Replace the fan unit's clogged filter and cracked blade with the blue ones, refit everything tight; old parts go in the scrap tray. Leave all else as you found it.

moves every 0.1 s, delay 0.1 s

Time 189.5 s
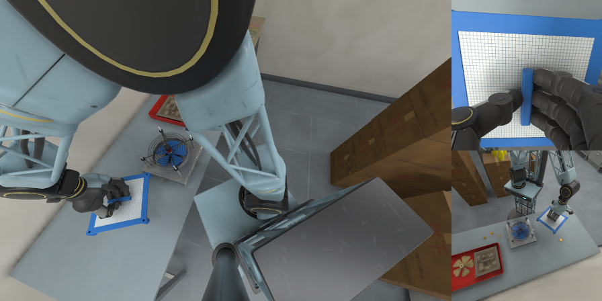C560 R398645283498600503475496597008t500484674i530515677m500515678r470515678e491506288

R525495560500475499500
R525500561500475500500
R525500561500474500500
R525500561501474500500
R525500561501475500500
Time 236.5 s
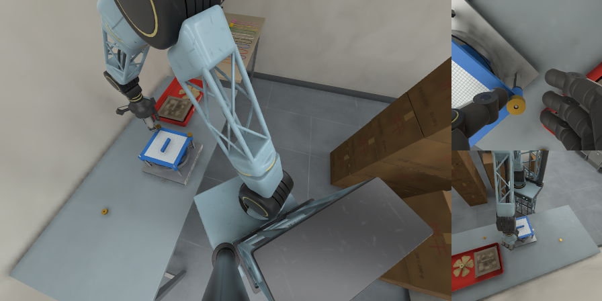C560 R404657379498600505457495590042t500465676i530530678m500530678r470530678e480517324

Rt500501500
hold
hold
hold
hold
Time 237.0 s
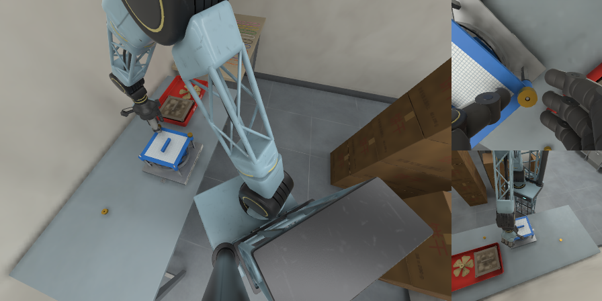C560 R409657378498600505457495590040t500467676i530530678m500530678r470530678e483515322

R501503499t500502500i500499500m500499500r500498500
R502505499t500506500i500495500m500495500r500495500
R502504499t500509500i500492500m500492500r500492500
Rt500511500i500489500m500489500r500490500
Rt500511500i500489500m500501500r500489500
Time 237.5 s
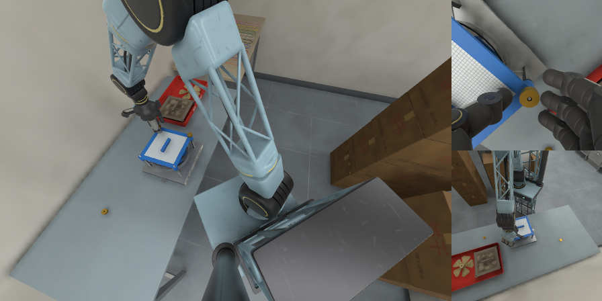C560 R409658378498600505457495590032t500471676i530527678m500527678r470526678e483515322

R500501500500501500500t500503498i500500499m500498498r500500499
Rt500508495i500500498m500494497r500499498
R500501500500502500500t500515492i500497497m500488496r500497497
R500501500500509500500t500518492i500494498m500488497r500494498
R499500500501519500500r500495498
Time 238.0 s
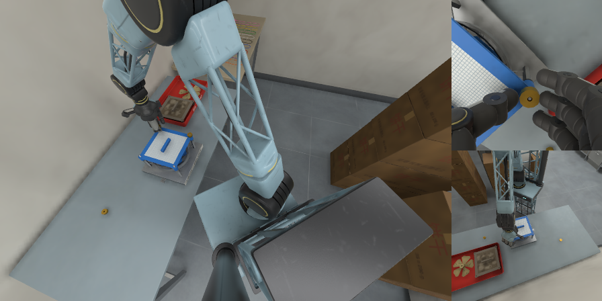C560 R409658378498600504459495591024t500478674i530519676m500526677r470519676e483516322

R497500500501532500500
R495500500501541501500
R498500500500494500500t500519492i500497499m500485496r500497499
Rr500497500
Rt500517493i500495499m500487497r500497500
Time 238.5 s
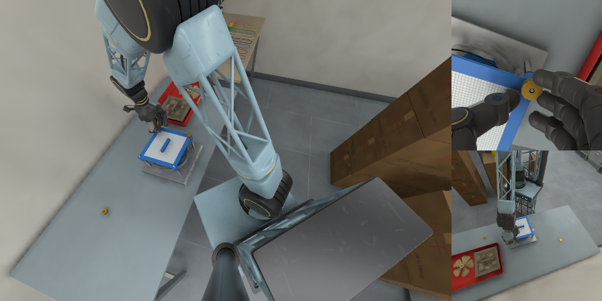C560 R411659377502600505492496600019t500481674i530516675m500523677r470514674e479516319

Ri500495499m500486496r500497500
Rt500514495i500494499
R499500500500500500500t500513495m500485496
hold
hold
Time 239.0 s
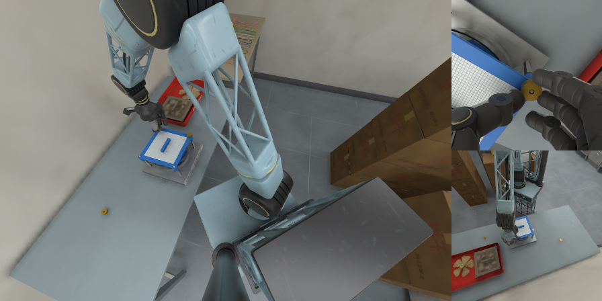C560 R412658378501600505476496597014t500486673i530515676m500523678r470510674e481515320

Rm500485495
R500500500500500500500
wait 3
R499500500t500512495m500486495
R497500500500499502500t500506498i500497499m500493498
R495500499500498503500t500500499i500501500m500500501
R495500499t500499500m500501500r500501500
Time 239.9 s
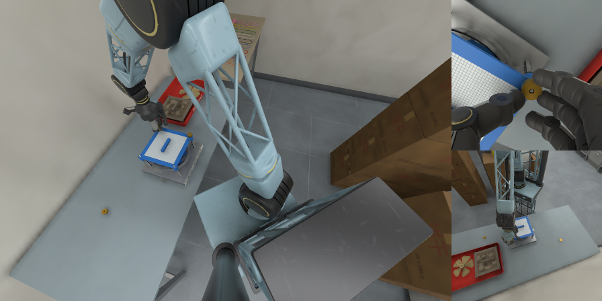C560 R412658378501600505476496597014t500486673i530515676m500523678r470510674e482515320

R495501499i500501500
Ri500501500m500500499r500502500
Rt500500499i500502500m500500499r500503500
Rt500495500i500506500m500503499r500507501
Rt500488501i500511501m500507499r500514503
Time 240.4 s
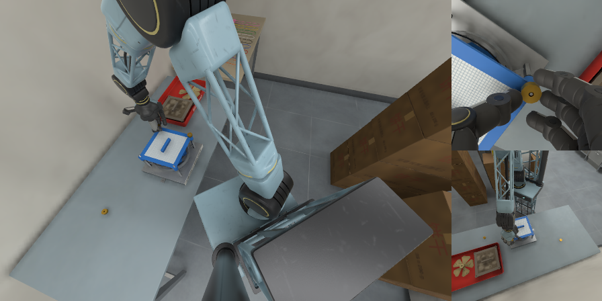C560 R411658378499600505475495597021t500482673i530517676m500527679r470511674e482515320

Rt500481502i500514501m500511499r500518503
Rt500478502i500515501m500511500r500518503
Rt500482502i500512501m500509500r500515502
Rt500487501i500508501m500504500
Rt500490501m500501500
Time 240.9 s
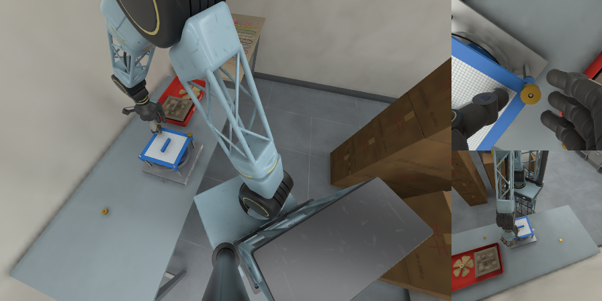C560 R410658378499600505475495597053t500463675i530534678m500539678r470533678e482515320

R501493500t500492501m500499500r500503500
R502480501i500501500
R510472509500498501500t500500501i500501500
R524474523499497500500t500504500
R537482537499497500500t500505500
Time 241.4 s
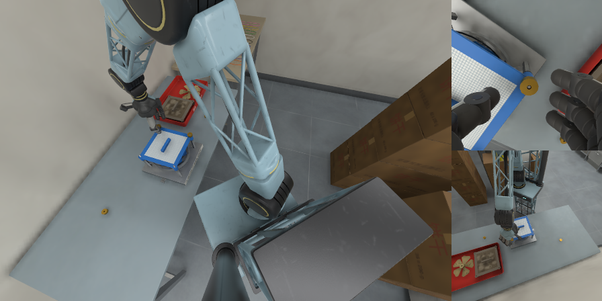C560 R412652379498600505474495596063t500453676i530538678m500540678r470539678e486513319

R544492545499496500500
R547498547499496500500
R548500548499496499500
R548500548500496499500
R549500547500496499500
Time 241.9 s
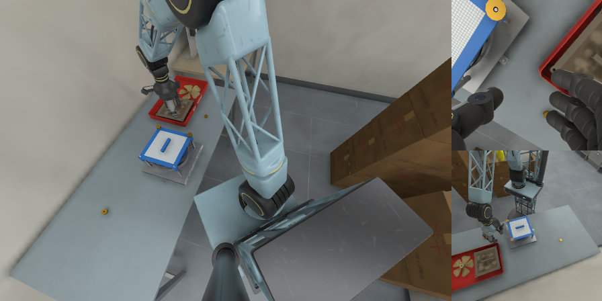C560 R433647400498600503468497595059t500458676i530539678m500540678r470539678e495512326

R548506547500496500500
R546514546499496500500
R541528541499496499500
R533542533500496499500
R523553524500496499500
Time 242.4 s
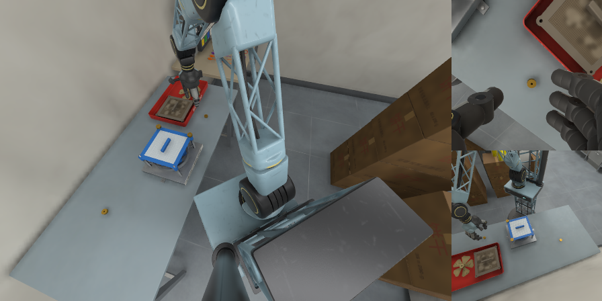C560 R456653423498600501461499592058t500458676i530539678m500540678r470539678e501516339

R515558515500496500500
R508556509500496500500
R504550504501497500500
R501541501501498500500
R500531499
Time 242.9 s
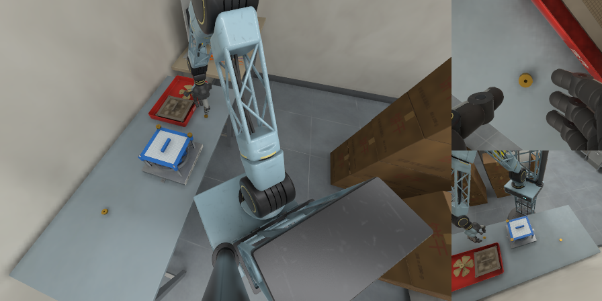C560 R464680431499600500454500589058t500458676i530539678m500540678r470539678e497528357

R499520500500499500500
R499509500
hold
hold
hold
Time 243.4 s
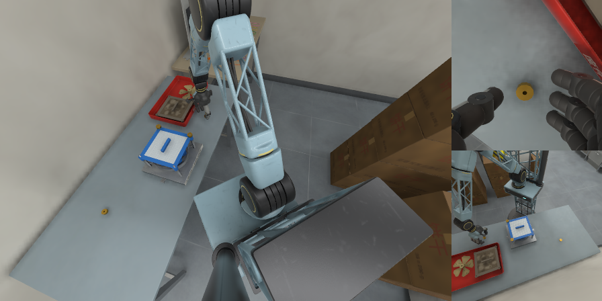C560 R464689431499600500453500588058t500458676i530539678m500540678r470539678e495533362

hold
R502506499t500504500i500496500m500497500r500496500
R504512498t500508500i500492500m500493500r500493500
R504515498t500511500i500489500m500490500r500489500
R501513500501500500500t500512500i500489500m500489500r500488500
R500510500t500512500i500489500m500488500r500488500
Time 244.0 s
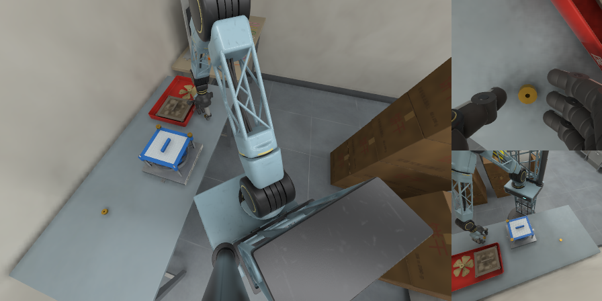C560 R465693431499600500453500588047t500464676i530532678m500534678r470533678e495535363

R500507500t500512500i500488500m500488500r500488500
Rt500506500i500494500m500489500r500494500
R500503500t500506500i500494500m500495500r500494500
Rt500504498i500498499m500499499r500498499
Rt500509496i500496498m500497498r500496498
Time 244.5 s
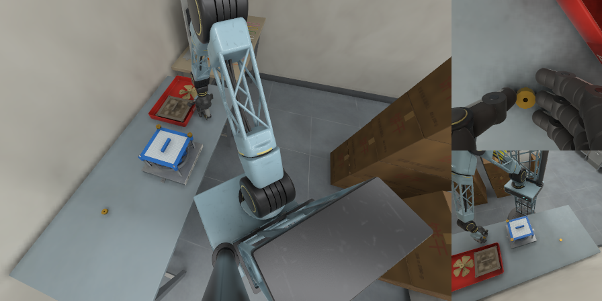C560 R465695431500600500453500588023t500475677i530519678m500521679r470519678e494536365

Rt500514494i500495497m500493497r500495497
Rt500514495i500495498m500491497r500495498
hold
Rt500511497
Rm500491498
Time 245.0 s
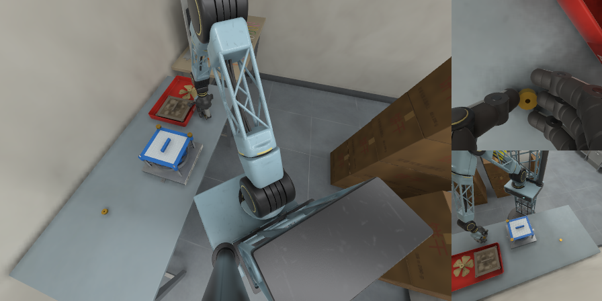C560 R465696431499600501453499588020t500479674i530513676m500523678r470513676e494536365

R500494500i500499500m500490498r500499500
R500481500m500488497
R500464500500499500500t500508497
R500450499500498500500t500503499i500502501m500488496r500502501
R500441497501497500500t500502499
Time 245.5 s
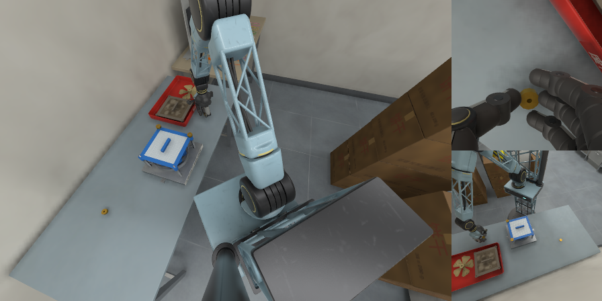C560 R465688431499600501453499588020t500481675i530511676m500525679r470511676e496532361

R499437494501497500500t500503499
R498436487501497501500t500506498i500499500m500488496r500500501
R495438479500497501500t500509498r500499500
R493446467500497500500t500510496i500498499m500488496r500498499
R489457455500497500500t500511496i500498499m500487496r500497499
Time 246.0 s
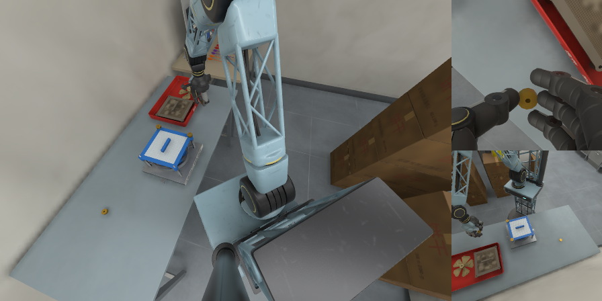C560 R464658426498600503448497586021t500479675i530512676m500523678r470513677e504517342

R487473445500497500500
R486486439500497500500i500498500m500485496
R485496435500497500500
R484500434500497501500t500508497i500500501m500486495
R485500434500497501500t500509497m500485495
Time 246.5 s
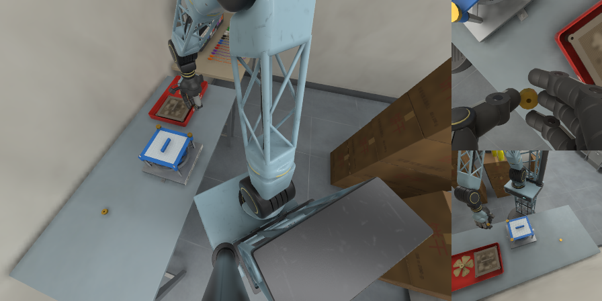C560 R458645398497600504444495583020t500480675i530510676m500524679r470510676e511506319

R485500435500497500500t500510497i500499500m500484495
R486500435500497500500r500499500
R485500435500497501500t500509497i500500499m500485495r500501500
R486500435500497501500t500510497i500500499m500484495r500499500
R485500435500497501500
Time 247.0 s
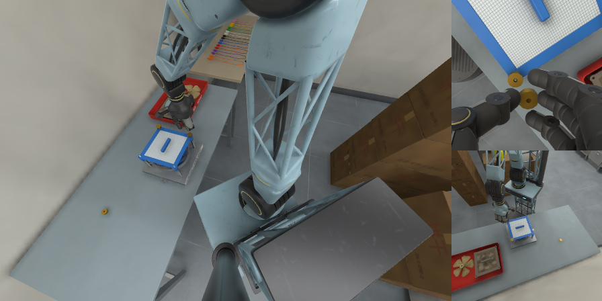C560 R451645365496600506440493580020t500480675i530509676m500524679r470510676e517501301

R485500437500497501500t500511496i500499500
R486500439500497501500m500483494
R487500445
R488500452500498500500
R491500462499498500500t500509497m500484495
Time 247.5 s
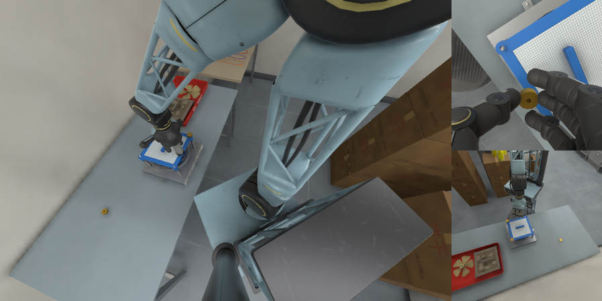C560 R443645334494600507436491576020t500480675i530509675m500524679r470509676e523499289

R493500470499498501500
R495500481t500507498i500502501r500501500
R497500491t500503499i500504501m500487496r500503501
Ri500504502m500489497r500504502
Rt500503499m500490497
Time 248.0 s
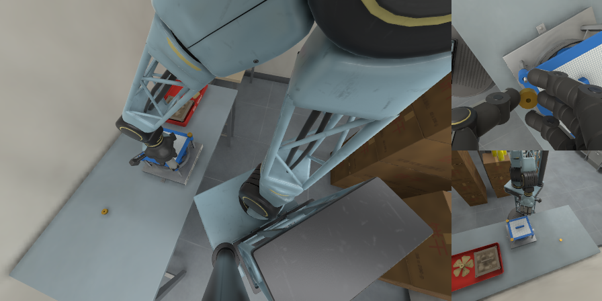C560 R440645320494600507434490575020t500479676i530510676m500523679r470510676e525499285

Rm500490497
R500501500t500505499r500501500
R499508500
R498516499499500499500
R497520499
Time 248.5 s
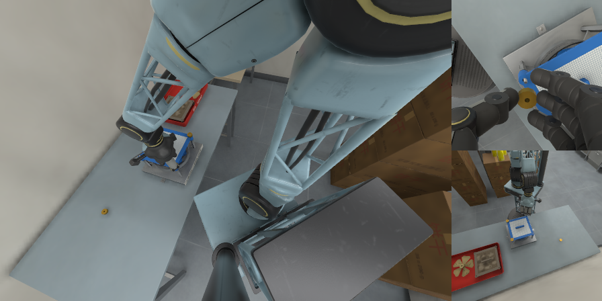C560 R440646320493600507434491575021t500478677i530513677m500522679r470513677e524499286

R497517500499500499500t500505498i500501500m500492497
R499510500r500501500
R500503500t500504499m500492498
hold
Rt500505499i500499500m500491498r500499500
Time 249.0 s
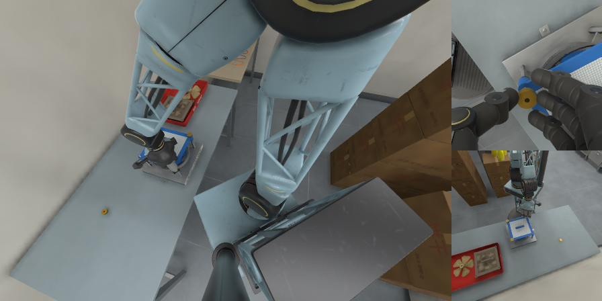C560 R439653320495600505434493575021t500478676i530514677m500522679r470514677e517500291

R500500500t500506498m500491497
R500501500
R500502500t500505498
R500504500i500501500m500492497r500501500
R500505500
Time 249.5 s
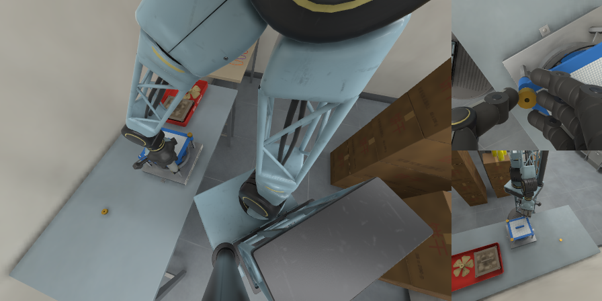C560 R439653320495600506434493575021t500478677i530513677m500522679r470513677e517500291

R500505500
R500505500
R500506500t500506498i500499500r500499500
R500506500t500507498m500491498
R500506500
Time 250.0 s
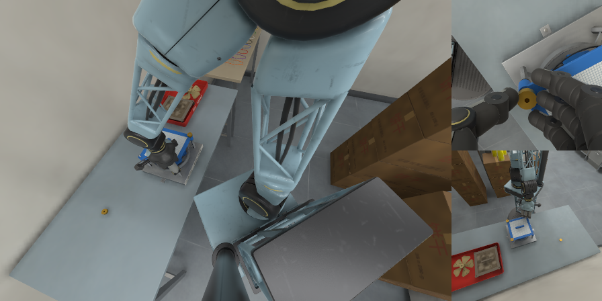C560 R439656320495600505434493575021t500478676i530514677m500522679r470514677e515500293

R501506500m500490497
hold
R500499500m500490497
R500499500i500499499
Rm500489496
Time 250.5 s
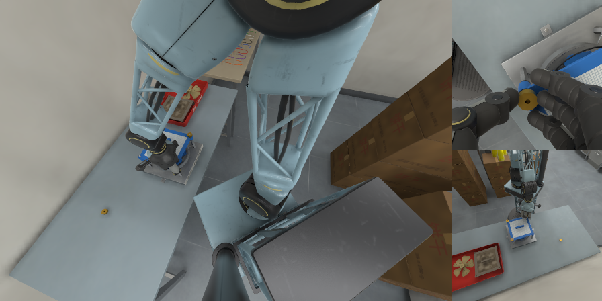C560 R439657320495600506434492575020t500479676i530513677m500523679r470513677e514500294

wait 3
Rt500504499m500492498
R500500499t500501500m500498500
Rt500499500m500501500
Ri500501500r500501500
Rt500499500i500502500r500502500
R498500498t500498500m500501500
R486499488499500499500t500496500i500504500m500503500r500504500
R476498477t500493499i500511500m500507499r500510500
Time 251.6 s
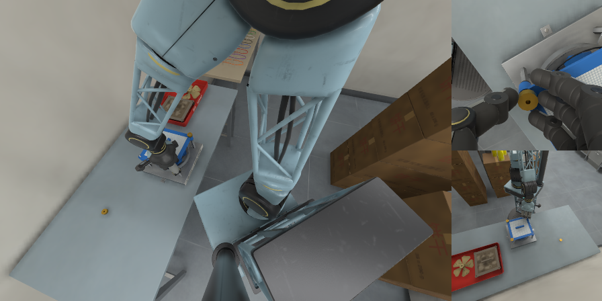C560 R439657320495600505434493575024t500477677i530513676m500525679r470514677e514500294

R485499472499500499500t500491499i500514501m500508499r500514500
R504500473i500514501r500511499
R526499497t500495500m500503500r500509500
R538500521i500505501m500499500r500503499
R547501536r500493498
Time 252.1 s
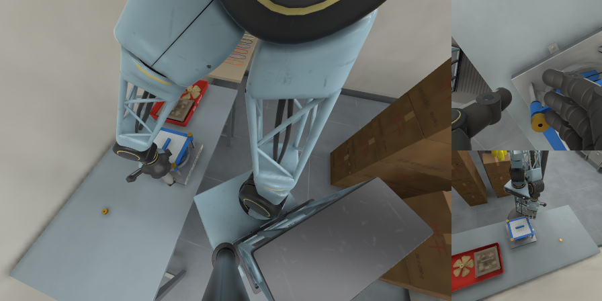C560 R436657311496600505434494575041t500468676i530528677m500533678r470541679e513500292

R541501537m500498500r500489498
R511502533m500487498r500494500
R476504525i500494500m500494499
R452504502i500495500m500498500r500498501
R454501475i500498500
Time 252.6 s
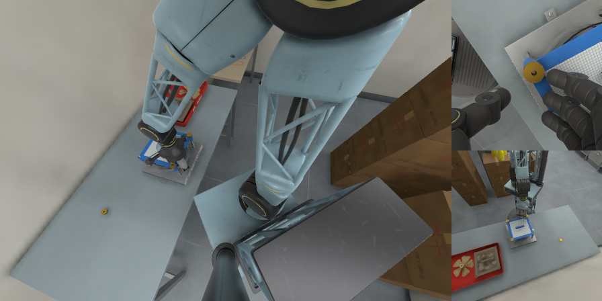C560 R444657326495600504434494575040t500467676i530532678m500530678r470532678e516500294

R478498453
R501499451t500506499i500501500
R526499479t500502500
R539499514t500501500
R546501536r500489498
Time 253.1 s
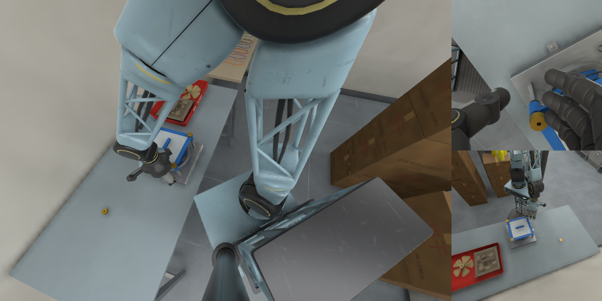C560 R436656311496600505434493575040t500467676i530530678m500530678r470541680e513500292

R541501537r500485498
R512504533r500495499
R475504525i500494500r500499500
R452504502i500496500r500502500
R455500475i500498500
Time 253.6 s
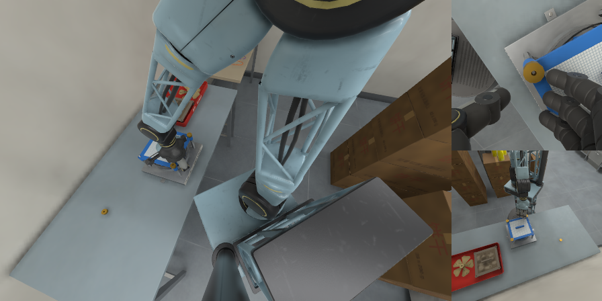C560 R444657326495600504434494575040t500467676i530532678m500531678r470529678e516500294

R478498454i500499500
R501500452t500506499i500501500
R526500479t500502499
R539498513
R546501535r500489499
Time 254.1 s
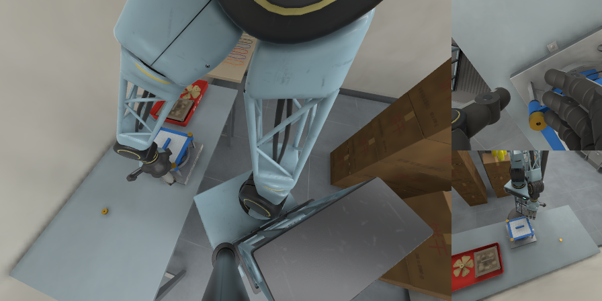C560 R436657311496600505434493575040t500467676i530530678m500530678r470540679e513500292

R541501537r500486498
R512504533r500496499
R475504525i500494500
R452504502i500496500r500502500
R455500475i500499500
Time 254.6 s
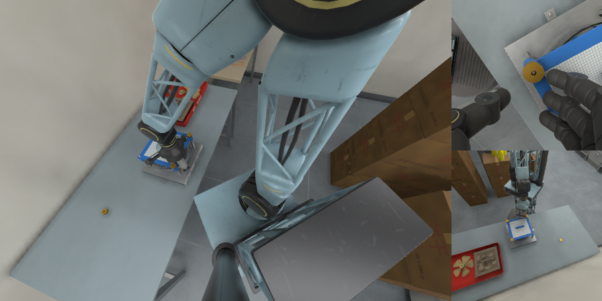C560 R444657326495600504434494575040t500467676i530532678m500531678r470529678e516500293

R478498454
R501499452t500506500
R526500479t500502500
R539498513
R546501535r500490499
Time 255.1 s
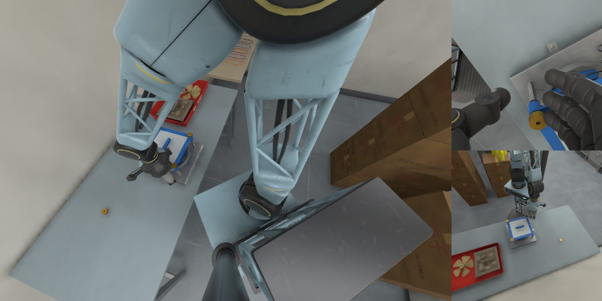C560 R436657311496600505434493575040t500467676i530531678m500530678r470539679e513500292

R541502538r500488499
R512504533r500496500
R474504525r500499500
R452504501i500497500r500501500
R455500475i500499500
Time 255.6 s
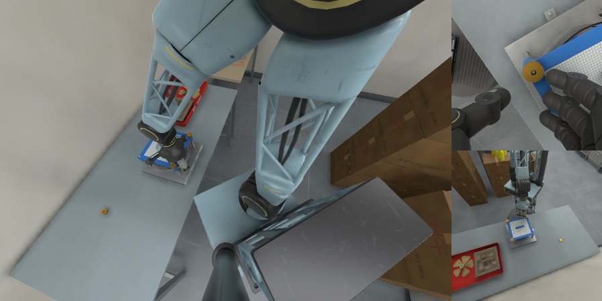C560 R444657326495600504434494575040t500467676i530531678m500530678r470529678e516500293

R478497454
R501499452t500506499
R526500479t500502500
R539499514
R547501535r500491499
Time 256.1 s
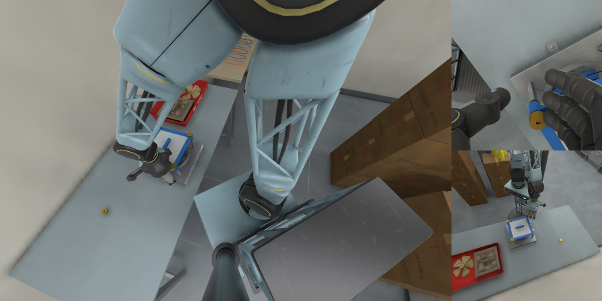C560 R436656311496600505434493575040t500467676i530530678m500530678r470538679e513500292

R541502538r500490499
R511504533r500497500
R474503525
R452503502i500497500r500501500
R455500475i500499500
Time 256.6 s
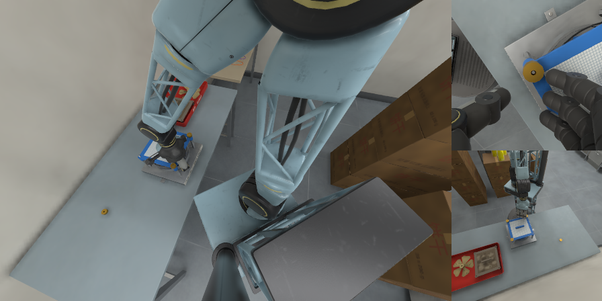C560 R444657326495600504434494575040t500467676i530531678m500530678r470529678e516500293

R478498455
R500500453t500505499
R525500480
R538499514
R546501536
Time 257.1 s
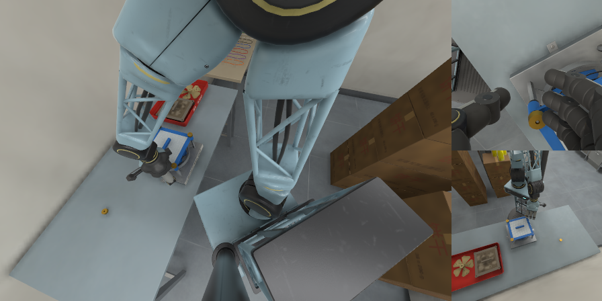C560 R436656311496600505434493575040t500467676i530530678m500530678r470536679e513500292

R541503538r500493499
R511503532r500498500
R476503524
R454503501
R458500478
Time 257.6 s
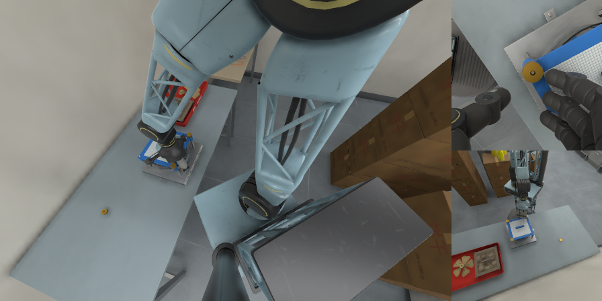C560 R444657326495600504434494575040t500467676i530531678m500530678r470530678e516500293

R487498477
R512500491t500505499
R521500502t500502500
R512498502
hold
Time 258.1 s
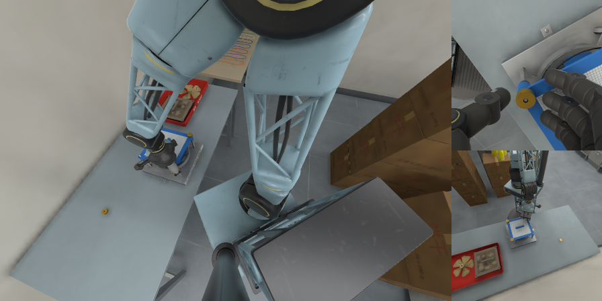C560 R439657320496600504434494575040t500467676i530530678m500530678r470530678e513500294

hold
hold
hold
R500504499t500502500i500499500m500498500r500498500
R502506498t500506500i500495500m500494500r500494500
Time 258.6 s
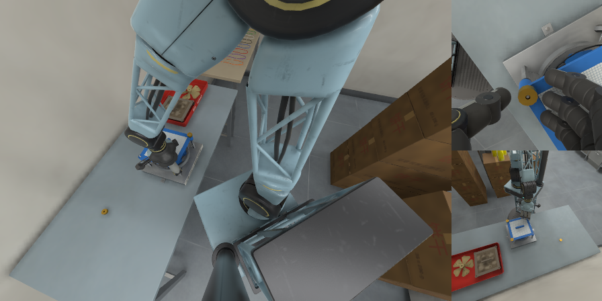C560 R439657321496600504434494575039t500468676i530530678m500530678r470530678e514500293

R502505499t500509500i500492500m500491500r500491500
Rt500511500i500489500m500489500r500489500
R501500500500501500500t500507500i500493500m500499500r500497500
Rt500503498i500500499m500497498r500500499
Rt500508495i500499498m500493497r500498498
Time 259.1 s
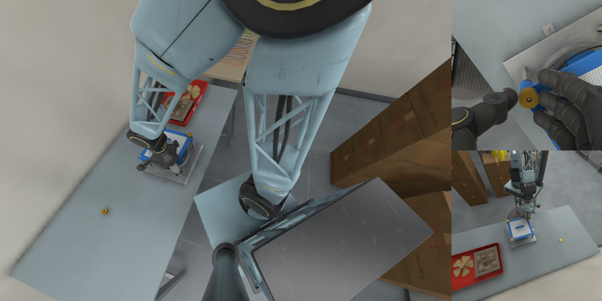C560 R440658320496600504435494575023t500478676i530520678m500525679r470520678e513500294

R500500500500502500500t500515492i500495497m500488496r500492497
R500500499500509500500t500516493i500493498m500487496r500492497
R500500499500518500500t500516494i500492498m500485496r500491498
R499499500500529500500m500484495
R499499500500536500500i500496499m500482495r500496499
